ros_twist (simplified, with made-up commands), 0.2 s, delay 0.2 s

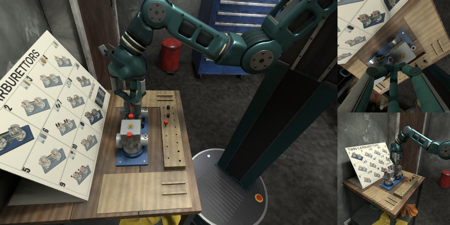R 434 -311 152, 0 0 -100, -95 33 0, 0, tips 0 -7 153, 6 4 153, -6 3 153. Base. Camera 657 40 520, -52 -46 -72, -72 69 8

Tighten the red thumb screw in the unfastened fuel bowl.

twist: {linear: {x: 0.000, y: 0.000, z: 0.000}, angular: {x: -0.02, y: -0.02, z: 2.25}}
gripper: {position: 0.006}
thumb: {thumb_x: 0.000, thumb_y: 0.012, thumb_z: -0.008}
index: {index_x: -0.011, index_y: -0.006, index_z: -0.009}
middle: {middle_x: 0.012, middle_y: -0.007, middle_z: -0.010}
cmd_vel: {linear: {x: 0.000, y: 0.000}, angular: {z: 0.00}}
